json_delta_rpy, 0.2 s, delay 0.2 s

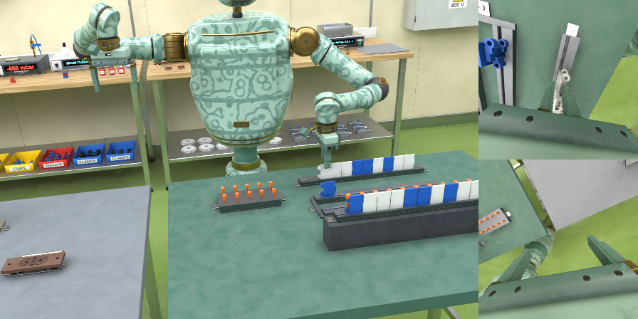R 383 -370 1239, 0 0 -100, 0 -100 0, 110. L 312 296 924, -1 1 -100, -98 -20 1, 16. Camera 1748 113 1590, -91 -7 -41, -6 100 -6

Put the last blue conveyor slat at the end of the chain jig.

{"left": {"position": {"x": 7.0, "y": 0.1, "z": 15.4}}}
